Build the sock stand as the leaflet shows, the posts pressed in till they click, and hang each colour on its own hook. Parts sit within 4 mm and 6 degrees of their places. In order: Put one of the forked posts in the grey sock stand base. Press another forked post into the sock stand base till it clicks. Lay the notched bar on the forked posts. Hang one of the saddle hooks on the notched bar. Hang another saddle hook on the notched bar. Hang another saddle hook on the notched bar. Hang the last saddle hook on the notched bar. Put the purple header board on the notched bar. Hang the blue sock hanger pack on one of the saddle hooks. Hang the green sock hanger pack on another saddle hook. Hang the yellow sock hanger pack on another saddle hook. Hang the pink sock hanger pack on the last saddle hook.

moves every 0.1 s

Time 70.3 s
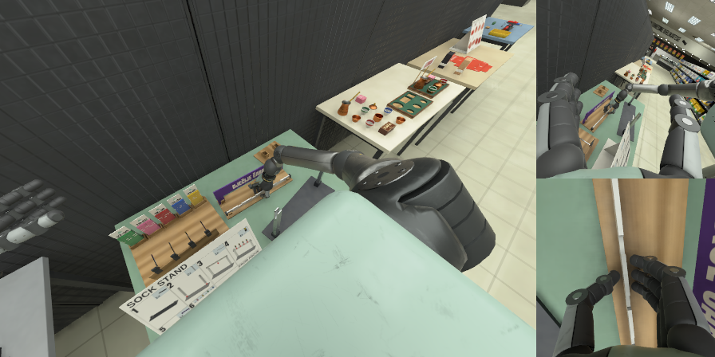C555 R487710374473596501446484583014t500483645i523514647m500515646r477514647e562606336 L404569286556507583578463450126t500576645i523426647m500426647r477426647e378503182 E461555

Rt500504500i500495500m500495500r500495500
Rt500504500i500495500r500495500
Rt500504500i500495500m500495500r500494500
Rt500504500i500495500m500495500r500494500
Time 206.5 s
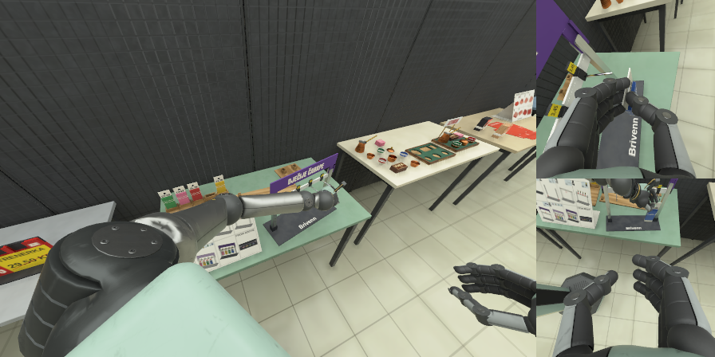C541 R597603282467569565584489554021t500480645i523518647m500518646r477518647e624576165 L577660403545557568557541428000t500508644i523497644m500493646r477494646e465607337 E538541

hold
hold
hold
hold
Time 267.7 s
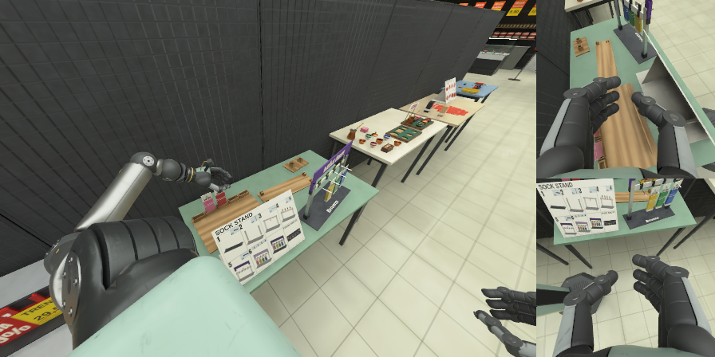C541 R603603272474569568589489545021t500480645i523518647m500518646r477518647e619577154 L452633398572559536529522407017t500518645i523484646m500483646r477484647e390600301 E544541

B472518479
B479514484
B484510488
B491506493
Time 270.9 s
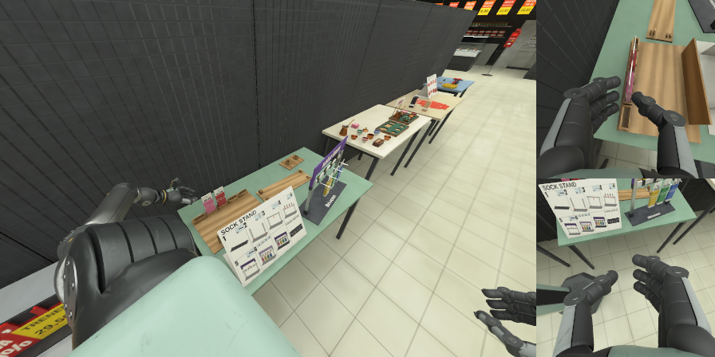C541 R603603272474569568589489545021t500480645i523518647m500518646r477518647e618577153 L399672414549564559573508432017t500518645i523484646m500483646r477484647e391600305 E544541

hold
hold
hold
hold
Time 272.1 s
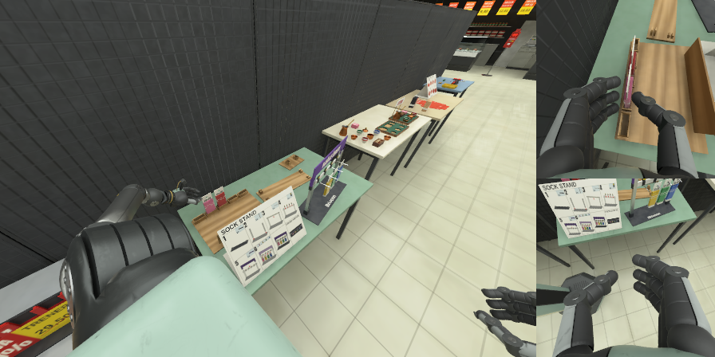C541 R603603272474569568589489545021t500480645i523518647m500518646r477518647e618577153 L405677418548564560573509432017t500518645i523484646m500483646r477484647e394603309 E544541

L513513511
L511511509
L506506505
L503501501
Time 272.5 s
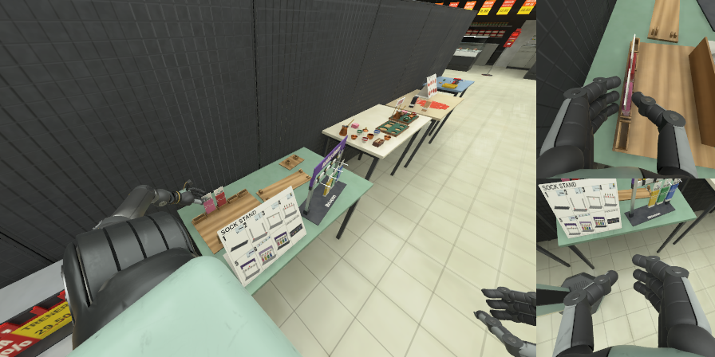C541 R603603272474569568589489545021t500480645i523518647m500518646r477518647e618577153 L408682421548564560573509432017t500518645i523484646m500483646r477484647e399604314 E544541

hold
L500499498
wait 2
Lt500498500i500501500m500501500r500502500
Lt500495500i500504500m500504500r500505500
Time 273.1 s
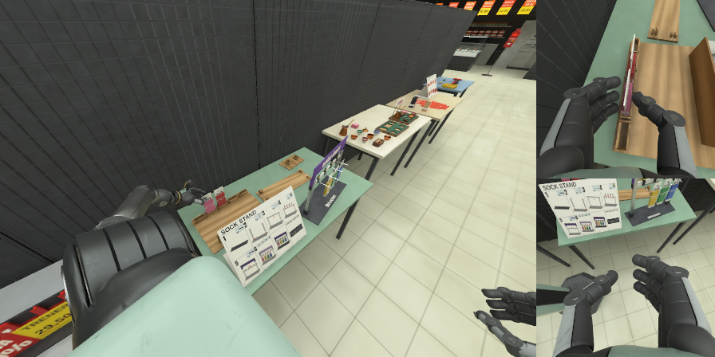C541 R603603272474569568589489545021t500480645i523518647m500518646r477518647e618577153 L408682421548564560573509432017t500518645i523484646m500483646r477484647e399604314 E544541

hold
Lt500495500i500504500m500504500r500505500
Lt500495500i500504500m500504500r500505500
Lt500495500i500504500m500504500r500505500
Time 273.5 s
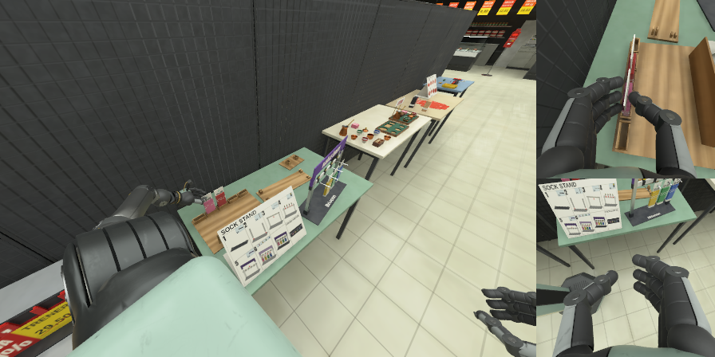C541 R603603272474569568589489545021t500480645i523518647m500518646r477518647e618577153 L408682422548564560573509432007t500513645i523489646m500488646r477490647e399604314 E544541

Lt500495500i500504500m500504500r500505500
Lt500495500i500505500m500504500r500505500
L500497499t500498500m500504500r500501500
L500488498t500500499i500504500m500505500
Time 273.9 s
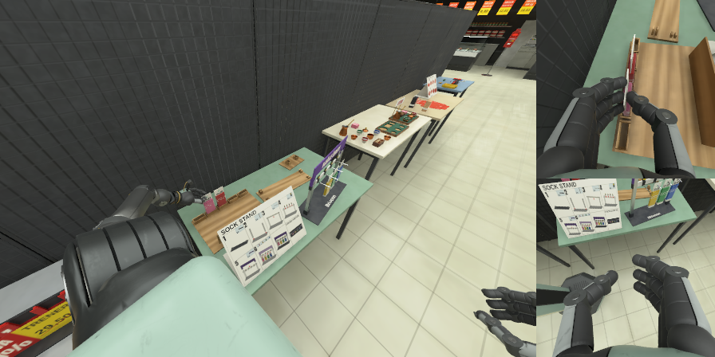C541 R603603272474569568589489545021t500480645i523518647m500518646r477518647e618577153 L408681422548564560573509432000t500509646i523493646m500492647r477493647e399604314 E544541

L500478498t500496498i500500499m500501499r500503498
L504467495t500492497i500501499m500502499r500505498
L508459491501499500500t500488495i500503498m500503498r500507498
L516456484502498501500m500505498r500506498e486505462
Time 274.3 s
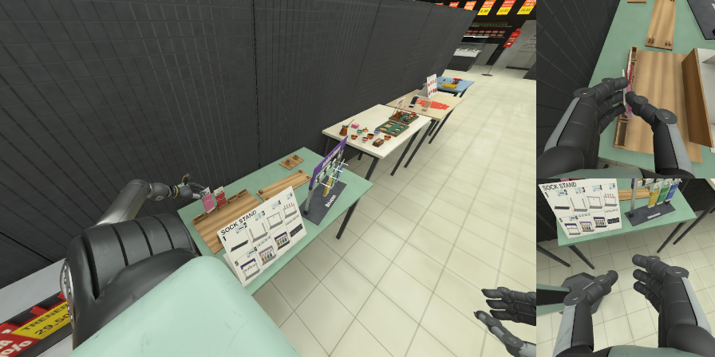C541 R603603272474569568589489545021t500480645i523518647m500518646r477518647e618577153 L410669420547564561573510433000t500507645i523495645m500491647r477496646e394604305 E544541

L523457481502497503500m500507497
L530459490502497503500t500491496m500509496r500503499
L534461503503497503500
L535463512503497503500i500501500
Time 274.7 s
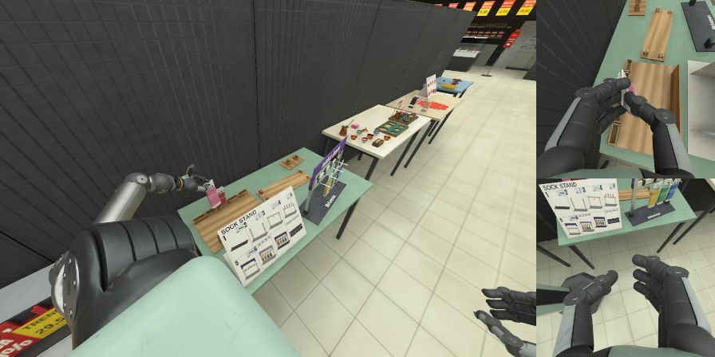C541 R603603272474569568589489545021t500480645i523518647m500518646r477518647e618577154 L422651417541564565576515437000t500506644i523498644m500491647r477497646e392607296 E544541

L532464514502497503500
L526469508
L520474502501500501500
L510484499501500500500
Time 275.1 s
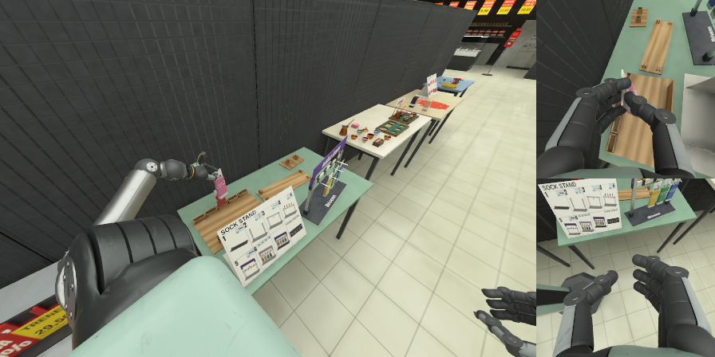C541 R603603272474569568589489545021t500480645i523518647m500518646r477518647e618577153 L433638420537564568578519440000t500506644i523498645m500490647r477497646e392606299 E544541

L503493498
hold
hold
hold
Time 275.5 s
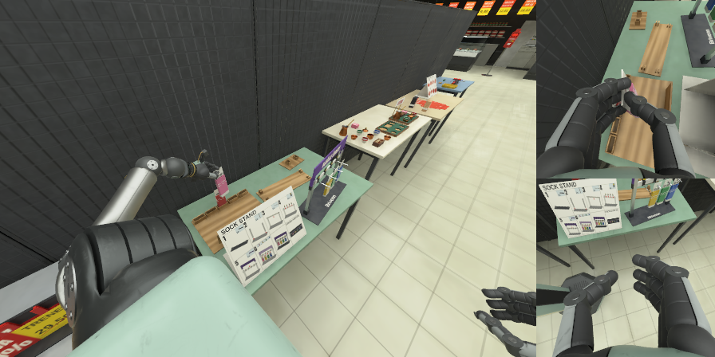C541 R603603272474569568589489545021t500480645i523518647m500518646r477518647e618577153 L434636420537564568578519440000t500506644i523498644m500490647r477497646e393606300 E544541

hold
B503497496
B512489483
B523478466
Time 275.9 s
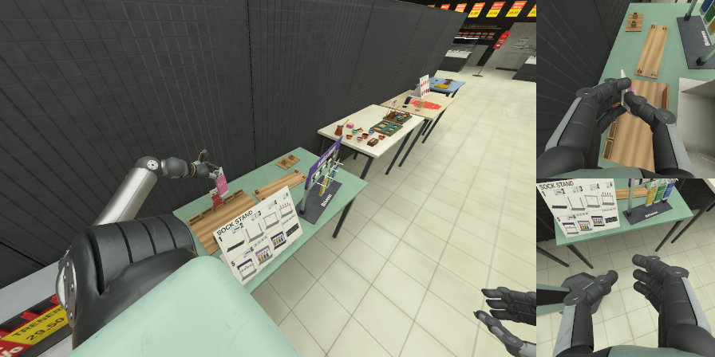C541 R604602272474569568589489545021t500480645i523518647m500518646r477518647e621577155 L436637420538563568578518440000t500506644i523498644m500490647r477497646e393606299 E544541

Lt500492497m500510496 B531468452
B535464446
B535465448
B527473460
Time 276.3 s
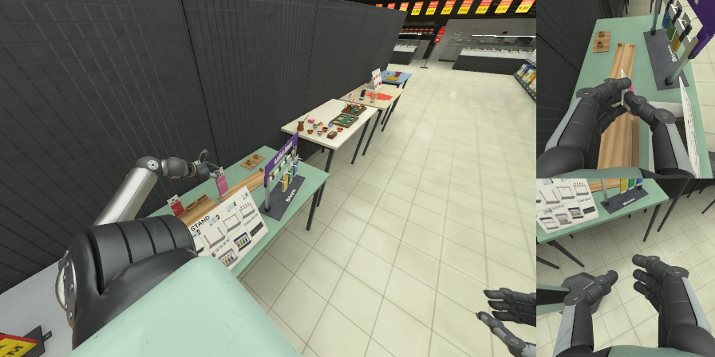C541 R603604271473569568589490545021t500480645i523518647m500519646r477518647e614577154 L434636420536564568577520440000t500506645i523498644m500491647r477497646e386606298 E544541

B516484475
hold
hold
hold
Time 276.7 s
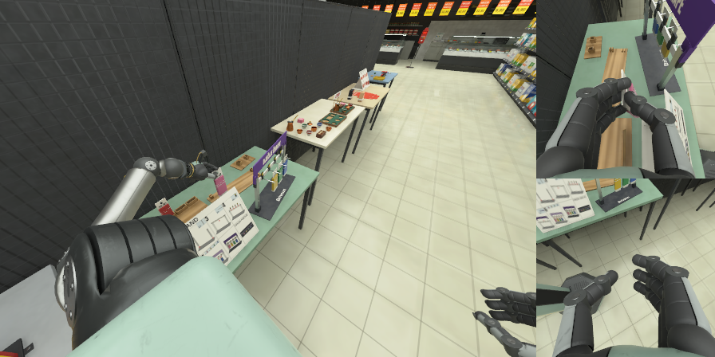C541 R602602272474569568589489545021t500480645i523518647m500519646r477518647e619577153 L433636420537563568578519440000t500506645i523498644m500490647r477497646e393606300 E544541

hold
hold
hold
hold
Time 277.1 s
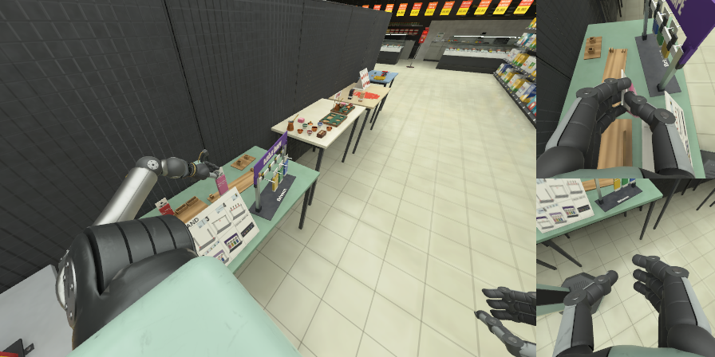C541 R603603272474569568589490545021t500480645i523518647m500519646r477518647e617577153 L434636420537564568577519440000t500506645i523498644m500490647r477497646e391606300 E544541

hold
hold
hold
L497488493
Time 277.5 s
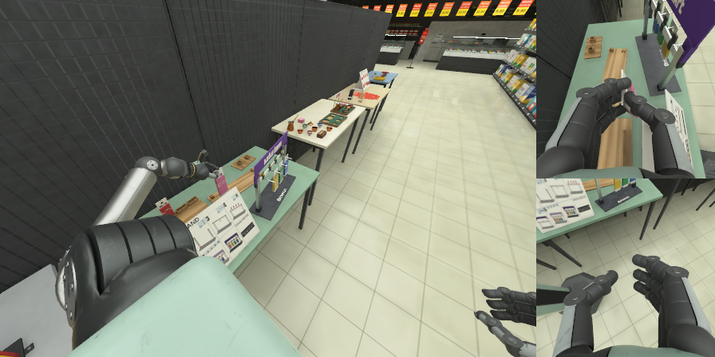C541 R603603272474569568589489545021t500480645i523518647m500519646r477518647e619577153 L434636420537564568578519440000t500506645i523498644m500491647r477497646e393606300 E544541

L496476485501499501500m500511495
L495466477501498502500
L496461472501498502500
L501459468502497502500
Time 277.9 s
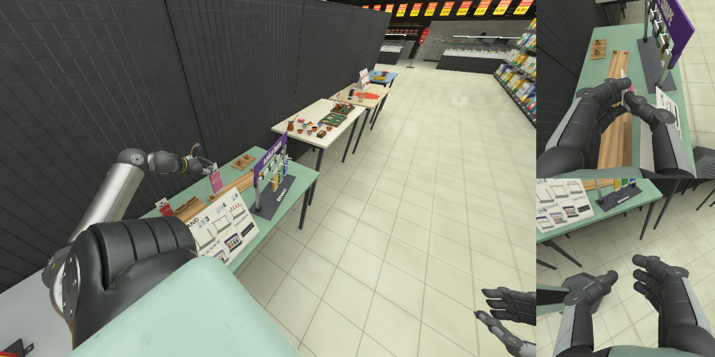C541 R603603272474569568589489545021t500480645i523518647m500519646r477518647e618577153 L432621410533563570579522443000t500506645i523498644m500491647r477497646e389604295 E544541

L509463467502497503500
L522470468502497503500
L535482472502497503500e492489498
L543495479502497503500e493487504
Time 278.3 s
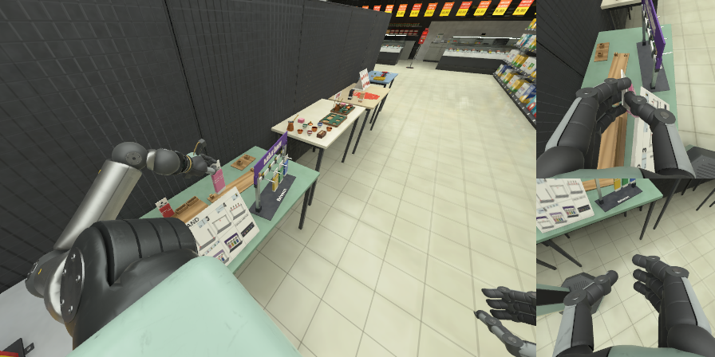C541 R603603272474569568589489545021t500480645i523518647m500519646r477518647e618577154 L443611398527562574580528447000t500506645i523498644m500491647r477497646e387602292 E544541

L548505484502497503500e498491513
L543511490502497503500
L535513494502498502500
L535516496502498502500e517514520
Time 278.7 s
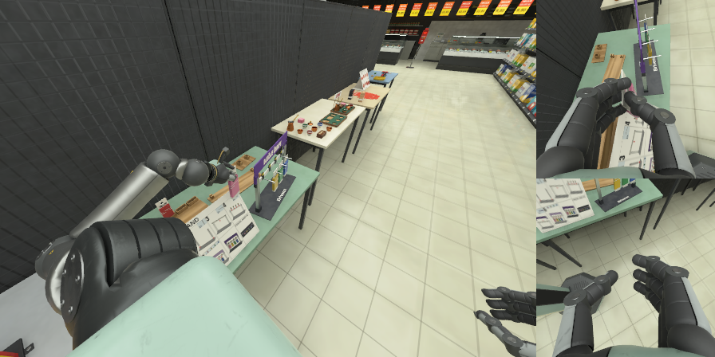C541 R603603272474569568589489545021t500480645i523518647m500519646r477518647e618577153 L461616394521561577581533452000t500506645i523498644m500491647r477497646e387599298 E544541

L539520498502497502500e523519524
L543522501502497502500e524518525
L541523503502498503500e528525514
L537522503502498503500e524523506
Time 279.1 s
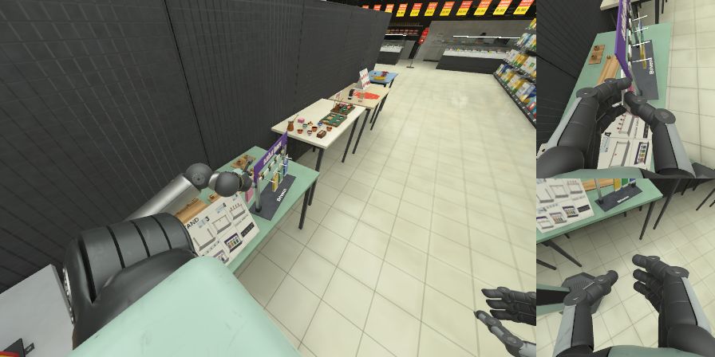C541 R603603272474569568589489545021t500480645i523518647m500519646r477518647e618577153 L479626395515559579582537457000t500506645i523498644m500491647r477497646e398609307 E544541

L534521503502498502500e505495517
L532522504502498502500e495468537
L530523505502498502500e501462547
L526522507502498501500e511470544
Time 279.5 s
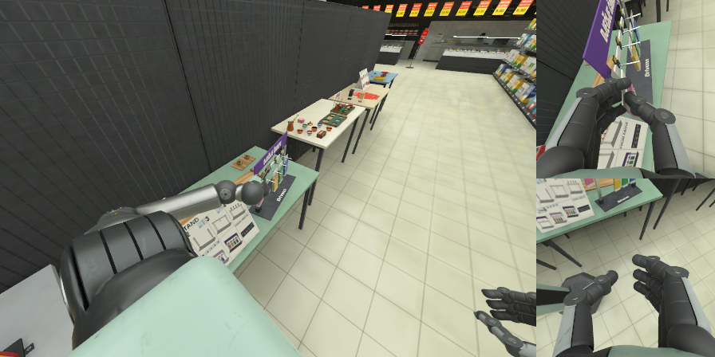C541 R603603272474569568589489545021t500480645i523518647m500519646r477518647e618577153 L493636397510558581582541461000t500506645i523498644m500491647r477497646e401602320 E544541

L524521509502499501500e519480538
L523521508502499502500e524490531
L523523509502498502500e530499526
L524525511502498502500e535507521
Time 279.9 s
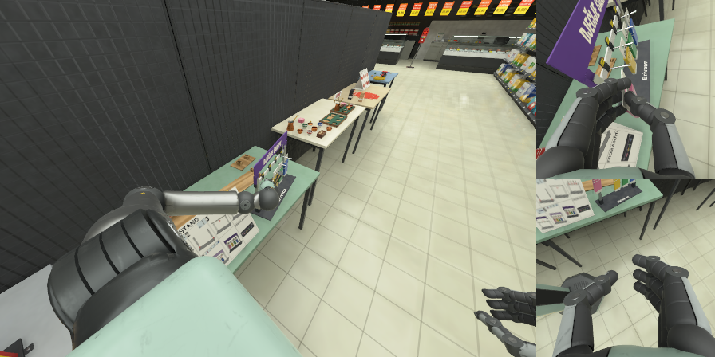C541 R603603272474569568589489545021t500480645i523518647m500519646r477518647e618577153 L503646402505556583583544465000t500506645i523498644m500491647r477497646e411596334 E544541

L525527515502499502500
L524529521502499502500
L517527524501498502500
L507520522501498501500t500493496m500512494r500502499
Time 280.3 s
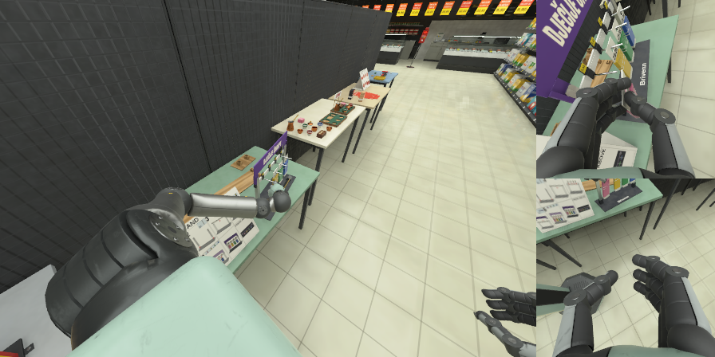C541 R603603272474569568589489545021t500480645i523518647m500519646r477518647e617577153 L511658411501554584582548469000t500506645i523498644m500491647r477497646e426602339 E544541

L500513517
L498506508
L498501502500500500500
hold
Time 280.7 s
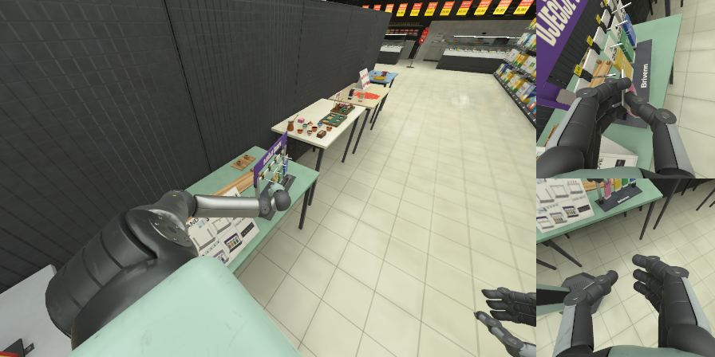C541 R603603271474569568589489545021t500480645i523518647m500519646r477518647e618577153 L511660415500553585582548469000t500506645i523498644m500491646r477497646e429604339 E544541

L500499499
hold
hold
R499499499 L499500505500503501500
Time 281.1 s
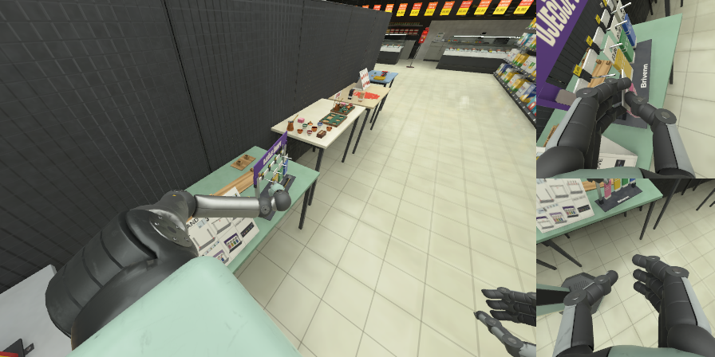C541 R603603272474569568589489545021t500480645i523518647m500519646r477518647e617577153 L511661415501554584582548469000t500506644i523498644m500491646r477497646e429604339 E544541

L499502511500505502500
L499503514499506502500
L501503514499506501500
L500502514499506501500
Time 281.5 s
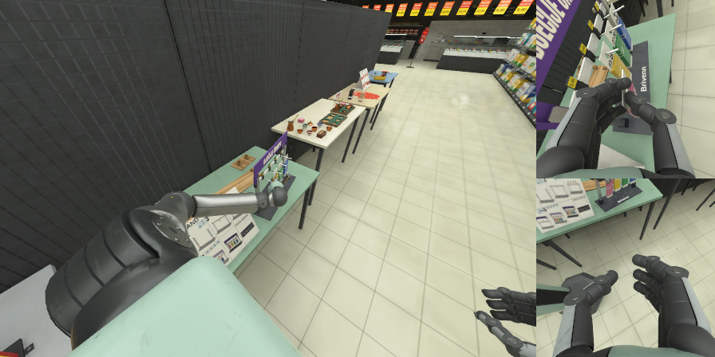C541 R603603272474569568589489545021t500480645i523518647m500519646r477518647e618577153 L512662422506554584578550462000t500506644i523498644m500491646r477497646e429605338 E544541

L499502513499506501500
L494502512499504501500
L491501510500503501500e496495502
L487499509
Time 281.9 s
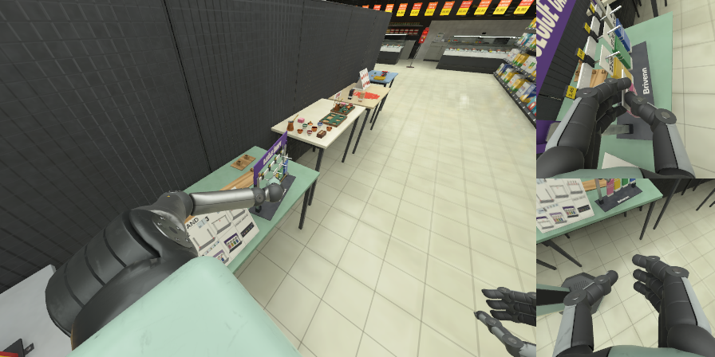C541 R603603272474569568589489545021t500480645i523518647m500519646r477518647e618577153 L510663427510555583574551457000t500506644i523498644m500491646r477497646e427604338 E544541

L486498507
L486499505
L486499505
L486499505
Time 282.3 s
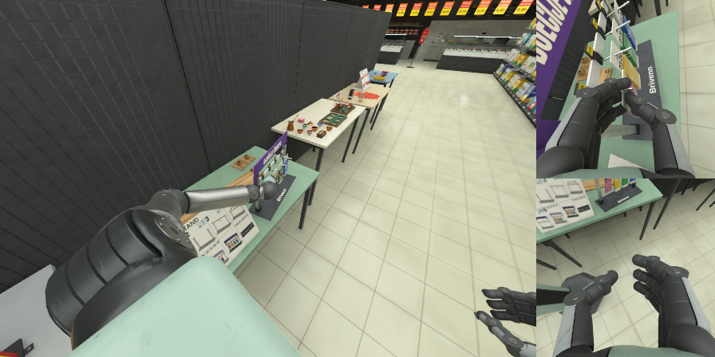C541 R603603272474569568589489545021t500480645i523518647m500519646r477518647e618577153 L504663430511555583574551457000t500506644i523498644m500491646r477497646e424602338 E544541

L485499506
L487500505
L491502503
L494502501
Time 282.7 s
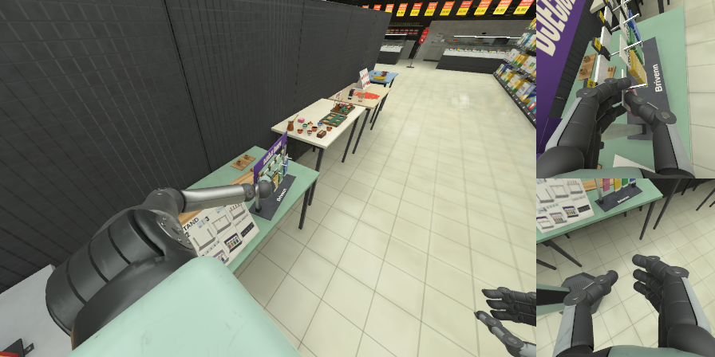C541 R603603272474569568589489545021t500480645i523518647m500519646r477518647e618577153 L499664433511555583574551457000t500506644i523498644m500491646r477497646e422601338 E544541

hold
hold
L497499501
L495499501
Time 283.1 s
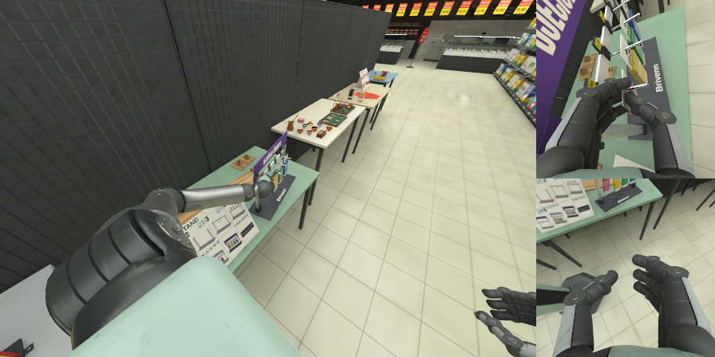C541 R603603272474569568589489545021t500480645i523518647m500519646r477518647e617577153 L499664433511555583574551457000t500507645i523498644m500491646r477498646e421601338 E544541

L495499501
hold
hold
hold
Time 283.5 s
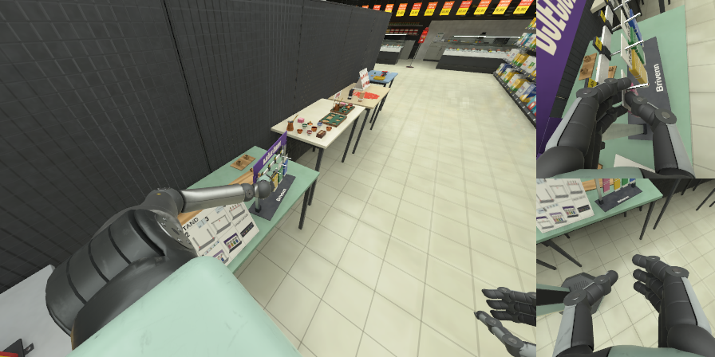C541 R603603272474569568589489545021t500480645i523518647m500519646r477518647e617577153 L498664433510555583574551457000t500507645i523498644m500491646r477498646e421601338 E544541

L498499500
hold
L498499500
hold
Lt500496498m500507497r500499500
Lt500499500m500501500r500501500
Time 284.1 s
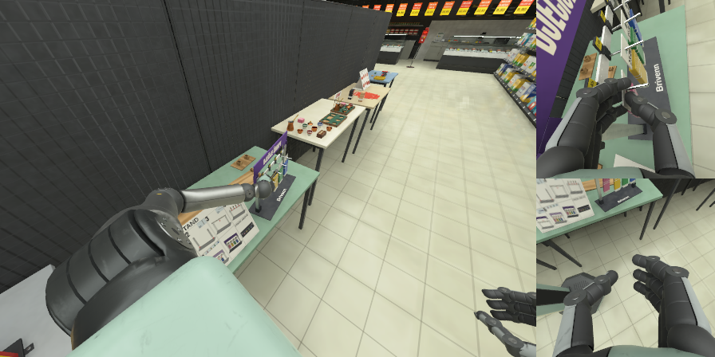C541 R603603272474569568589489545021t500480645i523518647m500519646r477518647e617577153 L499664433510555583574551457000t500507645i523498644m500491646r477498646e421601338 E544541

Lt500501500i500499500m500499500r500499500
hold
Lt500501500i500498500m500499500r500498500
Li500498500m500499499r500497500
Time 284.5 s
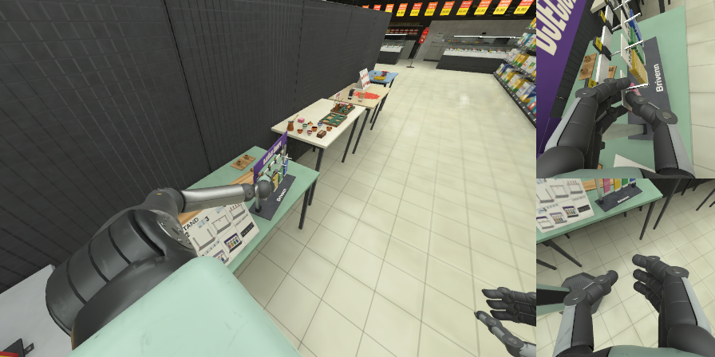C541 R603603272474569568589489545021t500480645i523518647m500519646r477518647e617577153 L499664433510555583574551457002t500509645i523497644m500489647r477499645e421601338 E544541

Lt500504499i500495500m500496499r500493500
Lt500510499i500490501m500492499r500484500
L497499500t500511500i500489502m500491500r500480501
Lt500507501i500491502m500494501r500478502
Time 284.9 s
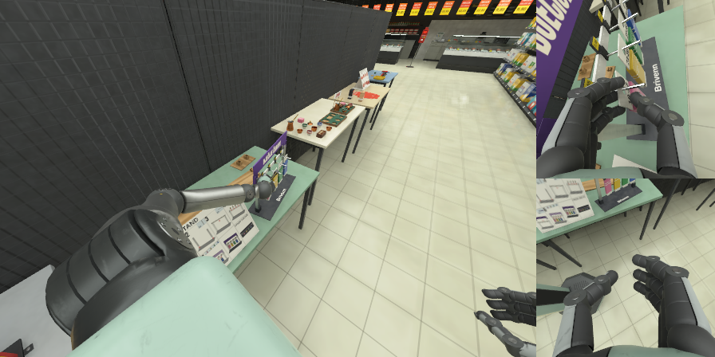C541 R602603272474569568589490545021t500480645i523518647m500519646r477518647e617577153 L499664432510555583574551457017t500516644i523488646m500482646r477492644e421601338 E544541

Lm500499501r500479503
Lt500501500r500481502
L493494498i500498500m500502500
L490486491r500487501
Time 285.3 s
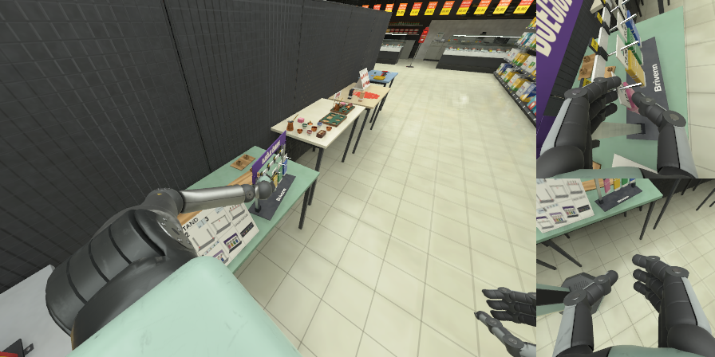C541 R602603271474569568589490545021t500480645i523518647m500519646r477518647e617577152 L499663431510555583574551457019t500518645i523484646m500482647r477480646e421601337 E544541

L490477487
L496467488499500499500m500502500r500491501
L506461495499500497500r500492502
L518459507499501495500r500493502e507498506
